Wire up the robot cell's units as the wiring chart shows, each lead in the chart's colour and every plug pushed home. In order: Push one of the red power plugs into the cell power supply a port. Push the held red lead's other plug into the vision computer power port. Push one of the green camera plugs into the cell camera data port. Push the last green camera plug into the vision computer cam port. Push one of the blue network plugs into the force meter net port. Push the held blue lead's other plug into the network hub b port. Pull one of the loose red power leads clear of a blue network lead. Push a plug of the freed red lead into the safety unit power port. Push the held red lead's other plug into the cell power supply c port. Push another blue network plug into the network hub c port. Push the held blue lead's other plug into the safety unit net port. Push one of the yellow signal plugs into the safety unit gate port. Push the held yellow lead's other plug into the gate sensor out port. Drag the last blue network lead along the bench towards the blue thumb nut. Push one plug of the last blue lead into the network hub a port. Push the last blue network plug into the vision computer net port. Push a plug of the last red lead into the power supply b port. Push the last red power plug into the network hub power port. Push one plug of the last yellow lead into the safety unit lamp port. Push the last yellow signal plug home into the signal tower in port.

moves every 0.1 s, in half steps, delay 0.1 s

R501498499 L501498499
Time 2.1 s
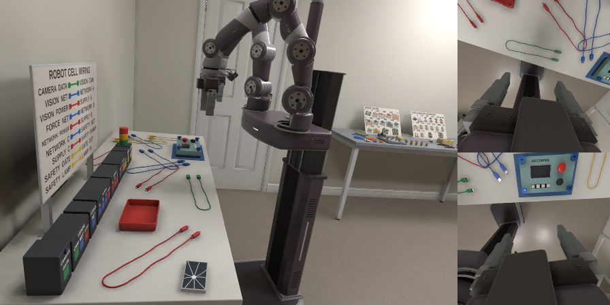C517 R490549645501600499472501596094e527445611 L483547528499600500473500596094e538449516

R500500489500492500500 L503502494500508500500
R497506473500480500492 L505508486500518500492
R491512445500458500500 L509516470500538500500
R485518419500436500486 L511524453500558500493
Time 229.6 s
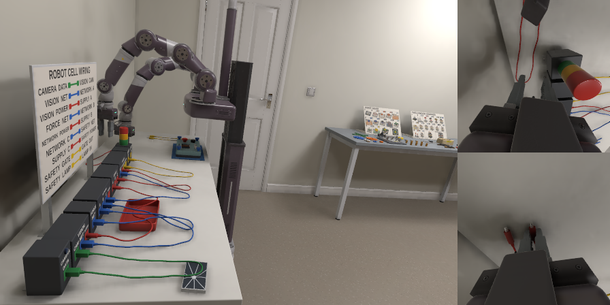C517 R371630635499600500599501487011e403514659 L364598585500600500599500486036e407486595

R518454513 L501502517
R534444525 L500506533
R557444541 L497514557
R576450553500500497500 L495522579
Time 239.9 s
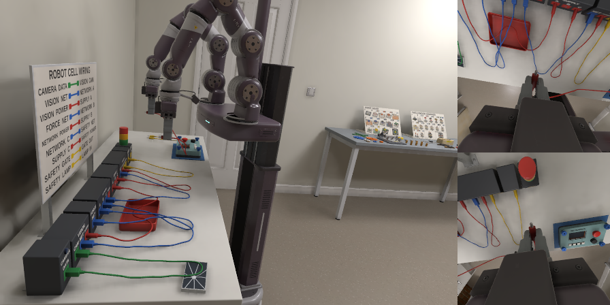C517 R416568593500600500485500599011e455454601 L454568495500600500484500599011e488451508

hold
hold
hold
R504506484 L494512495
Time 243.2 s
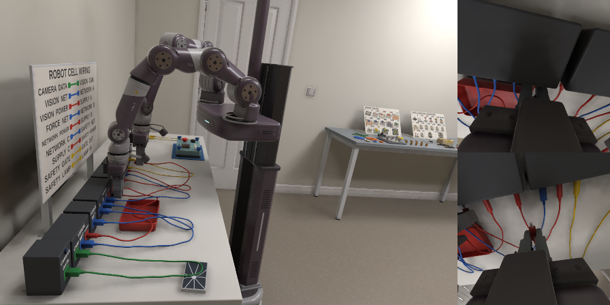C517 R424606526500600500486500599011e445489554 L415622483500600500486500599011e446503494

L489498500
hold
hold
L487498499
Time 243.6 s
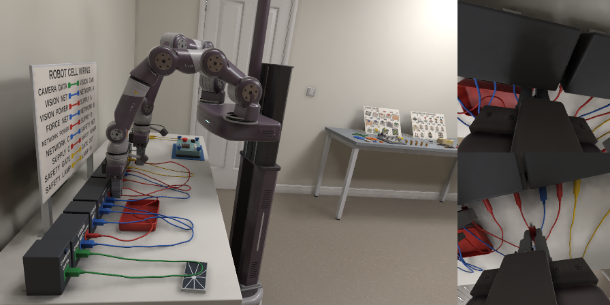C517 R424606526500600500486500599011e444489554 L415622483500600500486500599011e446504494

L483498501
L479498500
L476498500
L473500497
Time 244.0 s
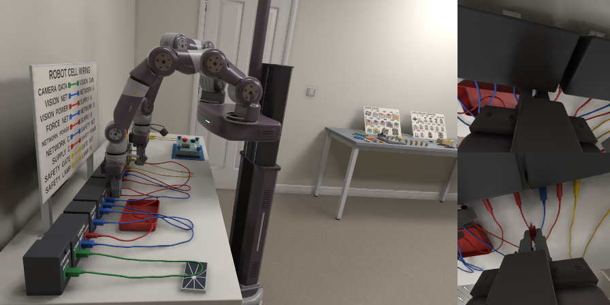C517 R424606526500600500486500599011e444489554 L414621483501600501486500599011e446505494

R499500501 L479498500
L484498499
L489498500
L496498502
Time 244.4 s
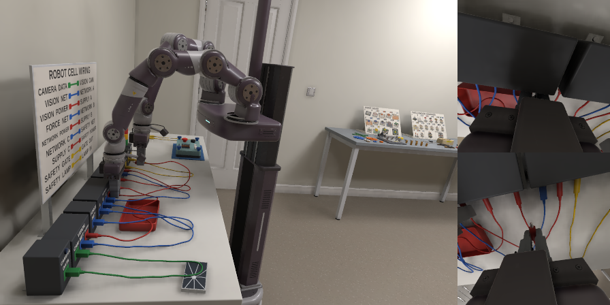C517 R424606526500600500486500599011e445489554 L413622483501600501486500599011e446505494

L501498501
L503498503
hold
hold
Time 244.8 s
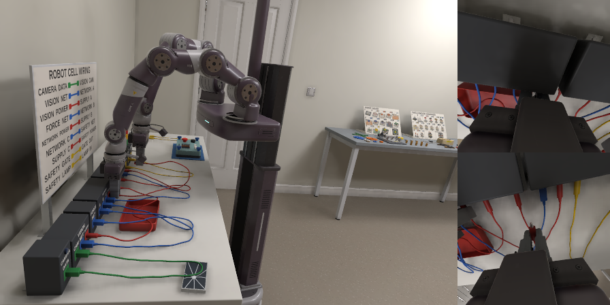C517 R424606526500600500486500599011e444489554 L413622483499600500486500599011e446504494

L500498503
L499498501500500500511
hold
hold
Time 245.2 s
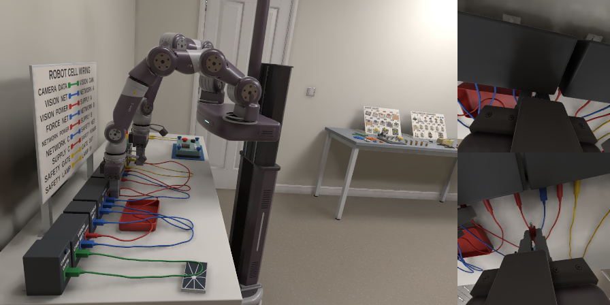C517 R424606526500600500486500599011e445489554 L413622483499600500486500599022e446504494

hold
L501496501
L501484501
R500500500 L503470503
R498502487 L511452497
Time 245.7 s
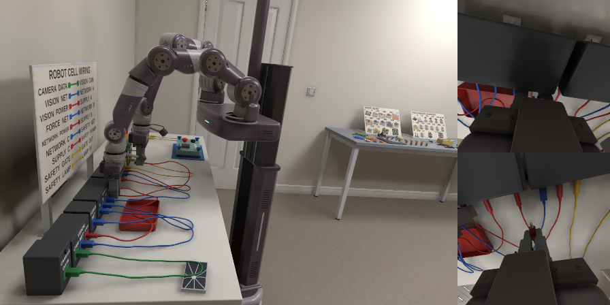C517 R424606526500600500486500599011e445489554 L413620482499600500486500599022e447501494

R496506469 L522440488500500500504
R492514447 L545440471
R487522428 L569444457501500499506
R483530436 L584452447
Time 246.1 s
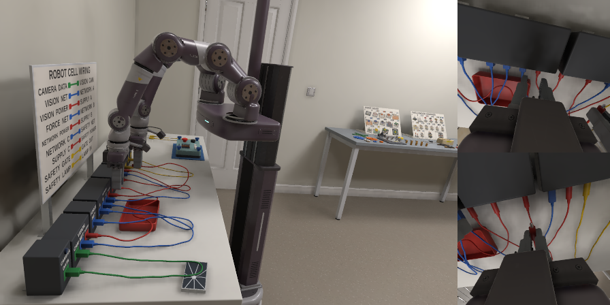C517 R422609517500600501486499599011e444496549 L420608478499600500486500599031e454488491

R481536453 L591456442499500499504
R481538477 L590458447
R483538492 L581460453500500497500
R487530502 L564470463
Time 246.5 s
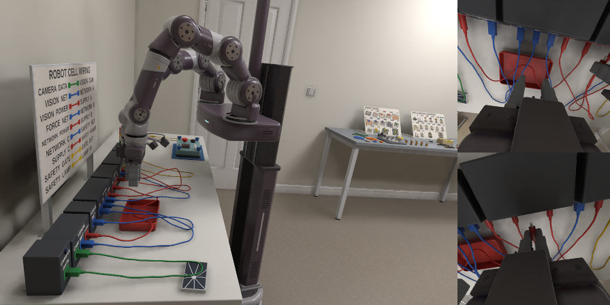C517 R418617508501600501486499599011e442508545 L438598466498600500486500599034e466478483

R490518502 L541482476
L521492489
hold
hold
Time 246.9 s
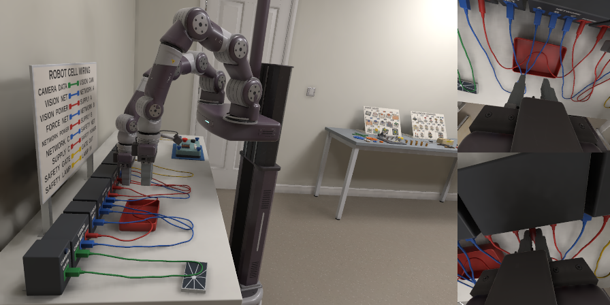C517 R416621507500600500486500599011e441510545 L446595461499600501486499599034e470476481

hold
hold
R500502503
R496506504
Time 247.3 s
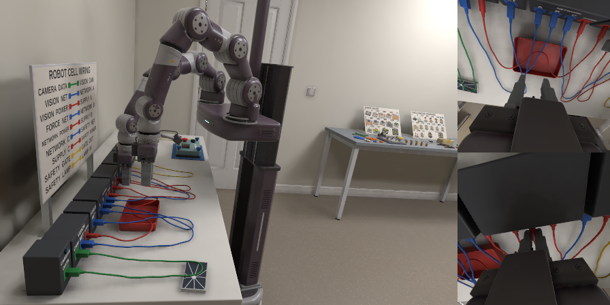C517 R416621508500600500486500599011e441511545 L446595461500600500486500599034e470476481

R492508506501500499500
R490506505
R489504503
R486500501
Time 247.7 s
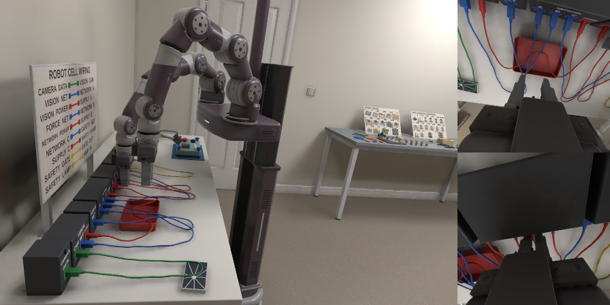C517 R414623508501600501486499599011e440513545 L446595461500600500486500599034e470476481

R487496499
R489498500
hold
hold
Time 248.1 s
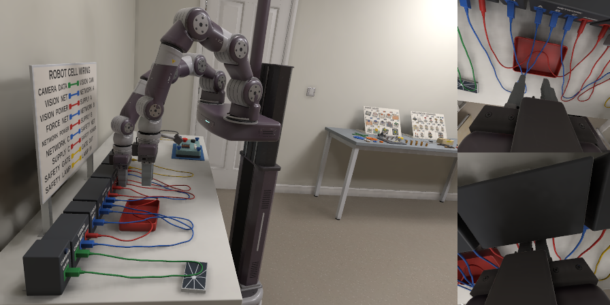C517 R413623508502600501486499599011e439514545 L446595461500600500486500599034e470476481

R489500500
R484500499
R482500499
R477500498
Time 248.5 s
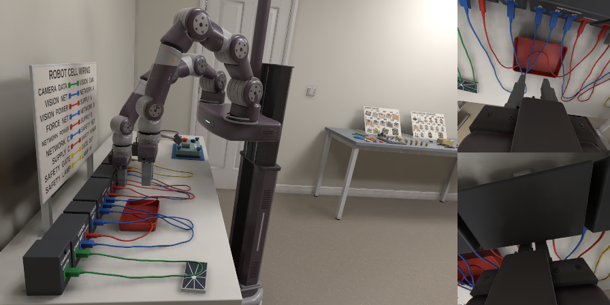C517 R412623508502600501486499599011e438515546 L446595461500600500486500599034e470476481

R474500498 L499498501
R480500501
R484500499
R490500502
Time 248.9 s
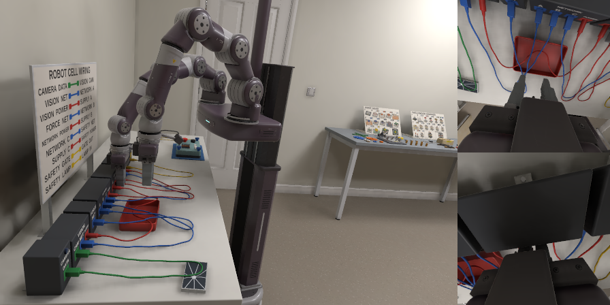C517 R411623508503600501486499599011e437516546 L446595461499600500486500599034e470476481

R496500502
R503500503
hold
hold
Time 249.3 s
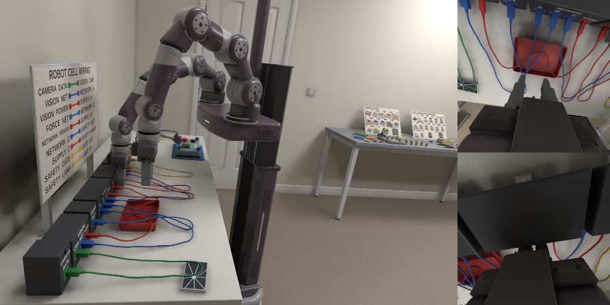C517 R411623508501600501486499599011e438514546 L445595461500600500486500599034e470476481

hold
hold
hold
R500498503500500500511
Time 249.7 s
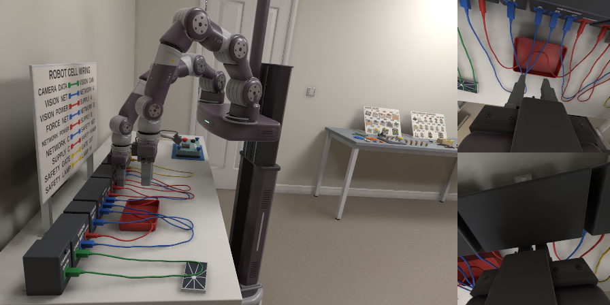C517 R411623508501600501486499599011e438514546 L446595461500600500486500599034e470476481

hold
hold
hold
R500496503 L500498506
R500486503 L501494520500496500500
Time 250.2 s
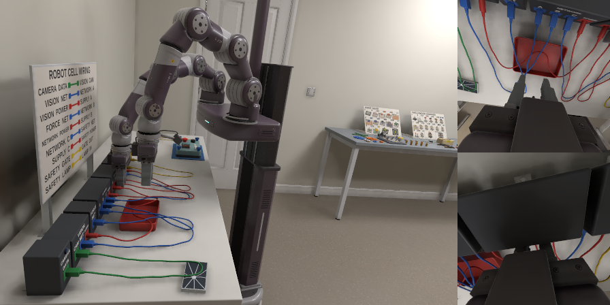C517 R411623508501600501486499599022e438514546 L446595461500600500486500599034e470476481

R500472503 L498490541500490500500
R502452513500498500500 L495484574500482500500
R503438527500494500500 L492478601500476500500
R504438552500490500500 L491476616500472500500
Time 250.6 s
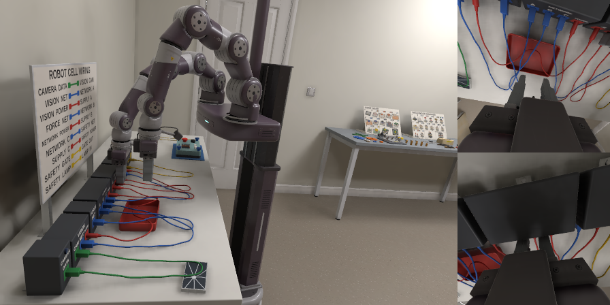C517 R411616509501600501485499599022e439505548 L444593473500600500476500597034e469471490

R506446579500484500503 L490476621500470500500
R507454599500480500500 L490476621500470500500
R508458610503478500504 L490476624501470499500
R508462613503478500500 L491476622503470500500
